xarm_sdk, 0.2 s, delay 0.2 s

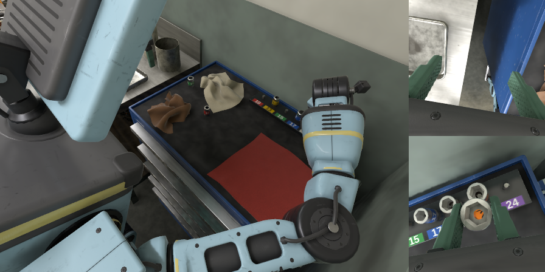R 724 -300 242, 55 -9 -83, -17 -99 -1, 34. L 507 361 243, 5 0 -100, -4 -100 0, 88. Base. Camera 117 -381 761, 44 45 -78, 73 -69 1
right.set_servo_cartesian([724.0, -300.4, 242.4, -179.6, -33.9, -10.1])
right.set_gripper_position(266)
left.set_servo_cartesian([507.4, 361.2, 242.8, 179.9, -3.1, -2.1])
left.set_gripper_position(677)
base.move(0.0, 0.0, 0.0)

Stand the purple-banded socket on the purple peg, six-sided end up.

right.set_servo_cartesian([750.8, -357.0, 219.4, -179.6, -33.9, -11.6])
right.set_gripper_position(1)
left.set_servo_cartesian([507.2, 361.3, 242.8, 179.9, -3.1, -2.1])
